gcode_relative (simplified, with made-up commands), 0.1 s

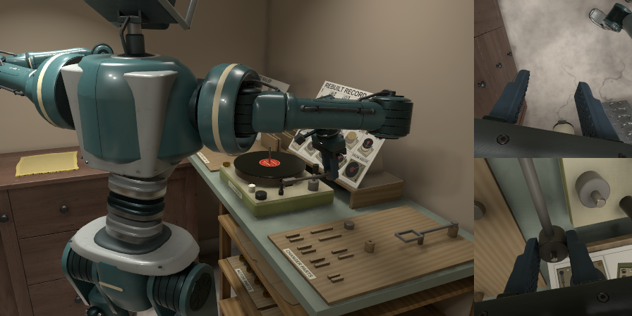R 463 -360 132, 15 -15 -98, 72 70 0, 29. L 309 330 252, 0 0 -100, -92 -39 0, 50. Base. Camera -667 -520 583, 87 36 -35, 39 -92 1

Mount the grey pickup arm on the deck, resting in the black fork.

T1 G91 G1 X6.1 Y15.0 Z3.8 A0.0 B0.0 C0.0 S0.9
